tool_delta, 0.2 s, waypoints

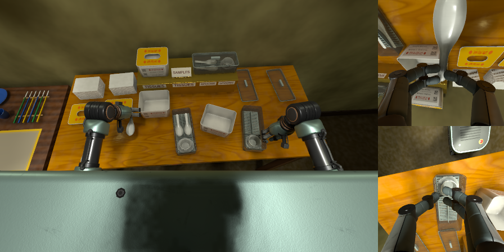R 360 688 252, 0 100 -1, -100 0 8, 5, tips 0 -11 145, 12 11 147, -12 11 147. L -270 676 380, 10 87 48, -99 9 5, 5, tips 0 13 130, 12 -9 131, -12 -8 131. Base. Head 0 65. Camera 834, 0 91 42, 100 0 0

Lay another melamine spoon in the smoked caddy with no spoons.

R500500500500499498499t500500500i500500500m500500500 L472442498501495502495t500498498i500502499m500501499 B500500500 E498500
